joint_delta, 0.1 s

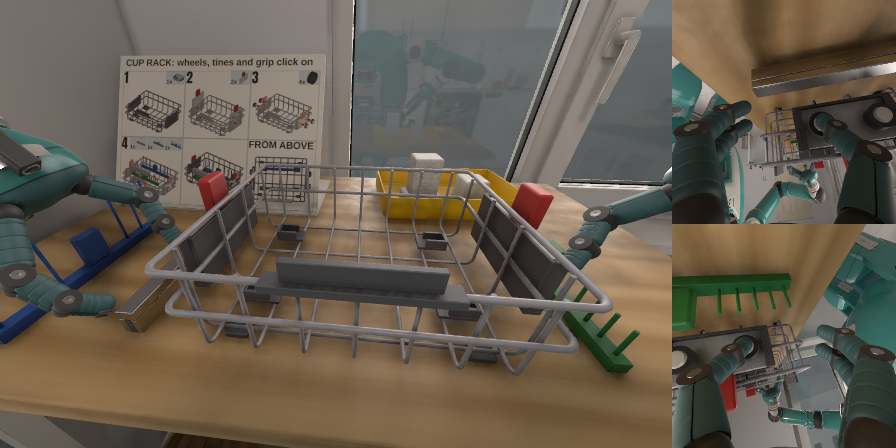R joints -9 69 13 121 111 -80 -144, 268 -299 85, -3 69 -73, -96 18 21, 71, tips 0 -45 146, 12 43 146, -12 44 146. L joints 88 62 -93 94 -45 54 -8, 435 112 68, -23 -58 -78, 83 -53 15, 72, tips 0 45 146, 12 -44 147, -12 -44 146. Torso joints 474. Base. Head -16 31. Camera 194 -25 230, 82 -24 -51, -28 -96 0

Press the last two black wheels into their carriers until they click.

R500500500500501499500501t500500500i500500500m500500500 L500500500499501501499501t500500500i500500500m500500500 B500500500
